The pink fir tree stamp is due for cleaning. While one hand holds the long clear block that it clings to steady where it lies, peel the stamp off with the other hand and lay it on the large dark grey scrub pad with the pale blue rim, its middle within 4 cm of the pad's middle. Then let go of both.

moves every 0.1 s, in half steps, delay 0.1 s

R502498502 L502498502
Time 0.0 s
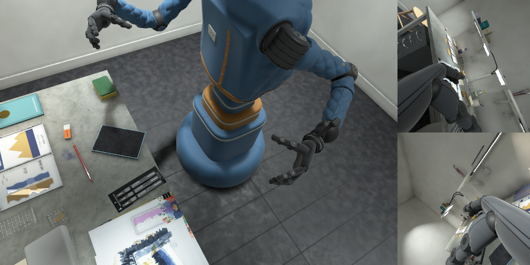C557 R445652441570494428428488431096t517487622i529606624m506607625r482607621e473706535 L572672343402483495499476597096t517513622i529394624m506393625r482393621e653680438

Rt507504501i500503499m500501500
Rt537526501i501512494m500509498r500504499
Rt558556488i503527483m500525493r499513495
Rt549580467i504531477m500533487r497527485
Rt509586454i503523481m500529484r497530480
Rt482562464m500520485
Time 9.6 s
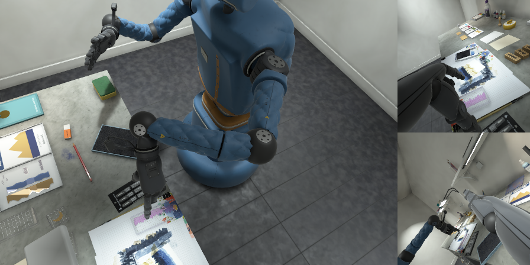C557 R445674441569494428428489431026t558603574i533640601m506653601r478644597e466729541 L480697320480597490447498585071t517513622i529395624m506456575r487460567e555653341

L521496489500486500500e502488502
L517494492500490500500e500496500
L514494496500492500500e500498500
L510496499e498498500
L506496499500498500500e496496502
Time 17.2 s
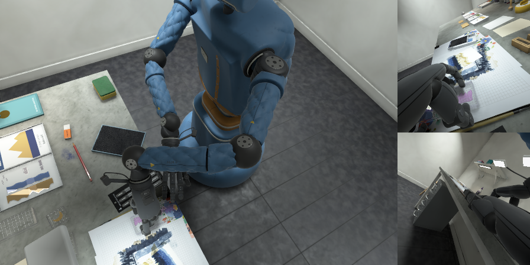C557 R501739349503587452505452413027t558603574i533640601m506656598r478644597e475702467 L476723311480597488441498580021t517479608i526428609m506456575r487460567e547662343

Rm500490511 L500498502t500495500i500505500
Rm500489511
Rm500489512 Li500505500
Rm500489512 Li500505500
Rm500489512 Lt500499500i500505500
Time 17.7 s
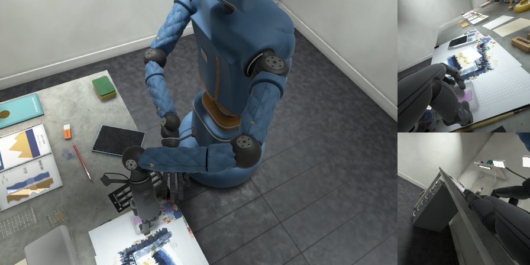C557 R501739348503587451505451413027t558603574i533640600m506655599r478644597e475702467 L476724311480597488441498580013t518474608i526434609m506456575r487460567e547662343

R501506506m500488512 Lt500498500i500505500
Lt500497500i500505500
R500506504m500488512 Lt500496500i500499500
Rm500488512 Lt500499499i500503498
R501506506 Lt500496498i499506497m500500497r500500497
L502500502t500494497i499509496
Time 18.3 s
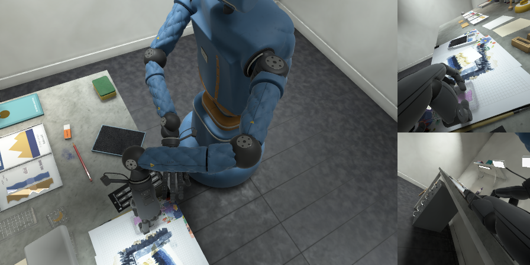C557 R501739348503587451505451413027t558603574i533640600m506654600r478644597e475702467 L476724311480597488441498580010t517473608i525437609m506456573r487460565e547662343

Rm500488512 Lm500500497r500500497
Rm500487512 L500500502t500492497i499509496m500500497r500500497
Lm500500497r500500497
R500506504m500487512 Lt501492497m500500497r500500497
Rm500487513 L500502502
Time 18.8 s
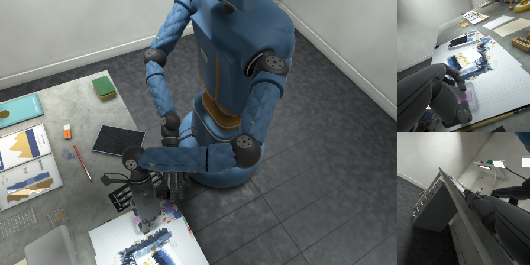C557 R501738348503587451505451413026t558603574i533640600m506653601r478644597e475701467 L476724311480597488440498580010t517473608i525437609m506456568r487460560e547662343

R499506506 Lm500500497r500499497
hold
Lm500500497r500499498
hold
R501506506 Lm500499498r500499499
hold
Rm500488511
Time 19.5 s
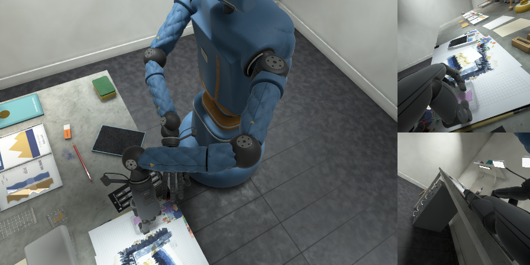C557 R501738348503587451505451413026t558603574i533640600m506652602r478644597e475701467 L476724311480597488440498580010t517473608i525437609m506455564r487458557e547663343

L500498502
Rm500489511 L502498502498500502500
R501506506 L502496504499500504500
L502492504497500508500
L504486503495500511500
L504482503494500513500
